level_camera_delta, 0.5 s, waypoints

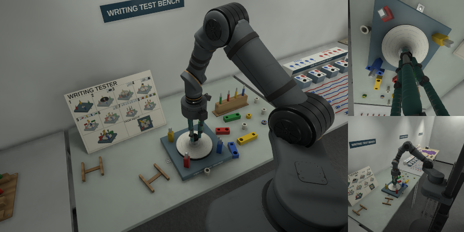R 45 684 637, 1 100 0, -100 1 2, 28. Base. Camera 786, -4 66 75, 100 7 0

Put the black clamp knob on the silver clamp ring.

R500513500500500501496 B500500500
